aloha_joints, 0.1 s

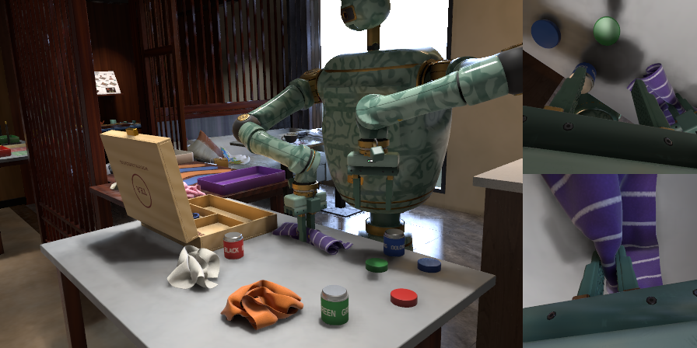R joints 75 9 -100 95 -141 94 -22, 378 17 18, 0 0 -100, -99 11 0, 15. L joints 107 55 -115 132 -123 88 -100, 358 221 144, 1 0 -100, 49 -87 0, 59. Torso joints 334. Base. Camera 1170 835 437, -61 -77 -21, -78 63 -5
[1.874, 0.958, -2.009, 2.302, -2.145, 1.532, -1.738, 0.53, 1.316, 0.163, -1.753, 1.664, -2.464, 1.644, -0.378, 0.14, 0.334, 0.000, 0.000, 0.000]

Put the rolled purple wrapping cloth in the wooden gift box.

[1.874, 0.958, -2.009, 2.302, -2.145, 1.532, -1.738, 0.53, 1.325, 0.164, -1.750, 1.672, -2.459, 1.651, -0.378, 0.09, 0.334, 0.000, 0.000, 0.000]
